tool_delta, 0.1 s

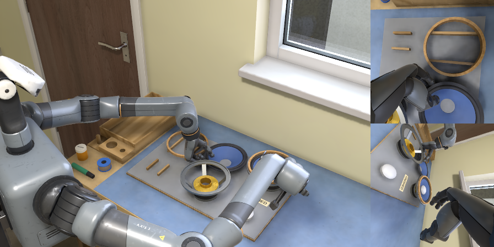R 301 1005 1043, 56 78 28, -39 -5 92, 67, tips 17 5 124, 27 88 125, 6 89 125, -13 40 66. L 42 1147 1337, 74 67 8, 66 -74 8, 16, tips 17 -31 123, 25 -64 125, 6 -63 124, -13 -40 67. Base. Camera 1193, -2 59 80, 100 4 0

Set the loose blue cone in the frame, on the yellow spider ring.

R500500500500500500501t500500500i500500500m500500500r500500500 L500500500500500500499t500498500i500502500m500502500r500500501 B500500500
